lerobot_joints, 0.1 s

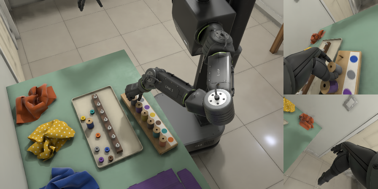R joints -18 127 22 119 91 -47 54, 494 -281 248, 0 0 -100, 100 0 0, 81, tips 13 -10 103, 18 89 104, 3 90 105, -11 90 102, -24 88 86. L joints 101 69 -119 138 47 -51 58, 413 185 68, 0 1 -100, -90 44 0, 20, tips 11 -16 105, 12 -59 106, 5 -38 52, -8 -36 47, -18 -35 42. Torso joints 607. Base. Camera 594 910 1065, -18 -58 -79, -96 29 0
{"right_j1.pos": -18.1, "right_j2.pos": 127.1, "right_j3.pos": 22.1, "right_j4.pos": 119.4, "right_j5.pos": 91.0, "right_j6.pos": -47.0, "right_j7.pos": 53.6, "right_grip.pos": 100, "right_thumb_x.pos": 12.5, "right_thumb_y.pos": -10.4, "right_thumb_z.pos": 103.3, "right_index_x.pos": 17.8, "right_index_y.pos": 89.0, "right_index_z.pos": 104.3, "right_middle_x.pos": 3.3, "right_middle_y.pos": 89.6, "right_middle_z.pos": 105.3, "right_ring_x.pos": -10.6, "right_ring_y.pos": 89.9, "right_ring_z.pos": 102.2, "right_little_x.pos": -23.7, "right_little_y.pos": 87.8, "right_little_z.pos": 85.8, "left_j1.pos": 100.8, "left_j2.pos": 69.3, "left_j3.pos": -118.8, "left_j4.pos": 137.5, "left_j5.pos": 46.6, "left_j6.pos": -50.6, "left_j7.pos": 57.8, "left_grip.pos": 25, "left_thumb_x.pos": 11.5, "left_thumb_y.pos": -15.8, "left_thumb_z.pos": 104.6, "left_index_x.pos": 12.2, "left_index_y.pos": -59.4, "left_index_z.pos": 105.6, "left_middle_x.pos": 5.5, "left_middle_y.pos": -37.9, "left_middle_z.pos": 52.4, "left_ring_x.pos": -8.4, "left_ring_y.pos": -36.3, "left_ring_z.pos": 46.9, "left_little_x.pos": -18.4, "left_little_y.pos": -35.4, "left_little_z.pos": 42.4, "t1.pos": 607.4, "forward.pos": 0.0, "left.pos": 0.0, "turn_left.pos": 0.0}

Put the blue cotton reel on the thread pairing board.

{"right_j1.pos": -18.1, "right_j2.pos": 127.1, "right_j3.pos": 22.1, "right_j4.pos": 119.4, "right_j5.pos": 91.0, "right_j6.pos": -47.0, "right_j7.pos": 53.6, "right_grip.pos": 100, "right_thumb_x.pos": 12.5, "right_thumb_y.pos": -10.3, "right_thumb_z.pos": 103.3, "right_index_x.pos": 17.8, "right_index_y.pos": 89.0, "right_index_z.pos": 104.3, "right_middle_x.pos": 3.3, "right_middle_y.pos": 89.6, "right_middle_z.pos": 105.3, "right_ring_x.pos": -10.6, "right_ring_y.pos": 89.9, "right_ring_z.pos": 102.2, "right_little_x.pos": -23.7, "right_little_y.pos": 87.8, "right_little_z.pos": 85.8, "left_j1.pos": 103.0, "left_j2.pos": 69.4, "left_j3.pos": -117.4, "left_j4.pos": 137.8, "left_j5.pos": 50.2, "left_j6.pos": -52.3, "left_j7.pos": 57.3, "left_grip.pos": 38, "left_thumb_x.pos": 12.5, "left_thumb_y.pos": -9.8, "left_thumb_z.pos": 104.6, "left_index_x.pos": 12.2, "left_index_y.pos": -68.0, "left_index_z.pos": 105.6, "left_middle_x.pos": 5.5, "left_middle_y.pos": -37.3, "left_middle_z.pos": 58.0, "left_ring_x.pos": -8.4, "left_ring_y.pos": -35.8, "left_ring_z.pos": 49.9, "left_little_x.pos": -18.4, "left_little_y.pos": -33.9, "left_little_z.pos": 45.9, "t1.pos": 607.4, "forward.pos": 0.0, "left.pos": 0.1, "turn_left.pos": 0.0}
